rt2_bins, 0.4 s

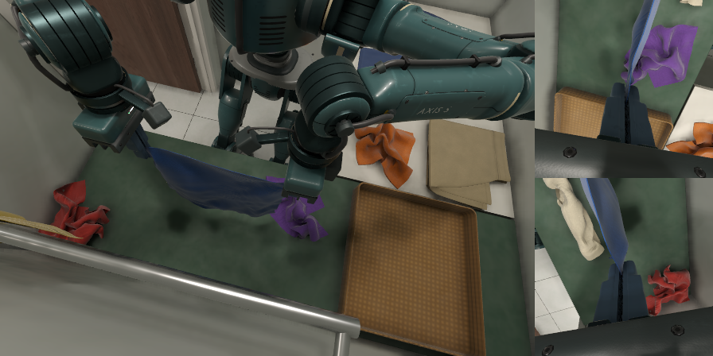R 476 -36 1128, 15 3 -99, 97 17 15, 2. L 427 241 1127, 13 2 -99, -98 -18 -13, 2. Base. Camera 577 235 1530, -34 -11 -93, -41 91 5

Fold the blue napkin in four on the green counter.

0 128 128 128 128 128 128 255 128 128 128 128 128 128 255 128 128 128
